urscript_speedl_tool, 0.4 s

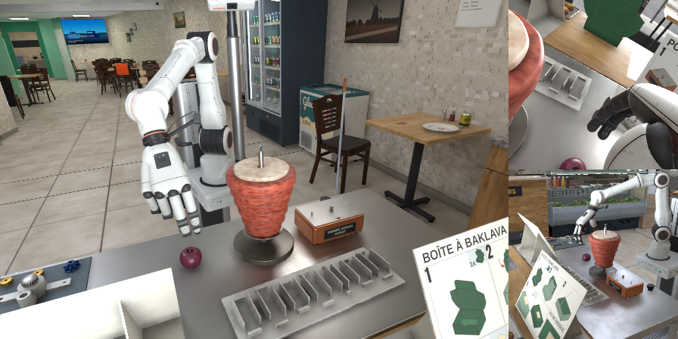R -187 415 664, 9 98 16, 31 12 -94, 90, tips 21 11 177, 33 122 178, 9 122 178, -14 57 94, -30 55 85. Camera 571, -2 40 91, 100 4 0

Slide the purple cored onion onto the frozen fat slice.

speedl(in_tool([-0.036, 0.018, 0.074, -0.17, -0.30, -0.60]), a=5)
rq_move(87)
set_thumb([0.000, 0.000, 0.000])
set_index([0.000, 0.000, 0.000])
set_middle([0.000, 0.000, 0.000])
set_ring([0.000, 0.000, 0.000])
set_little([0.000, 0.000, 0.000])
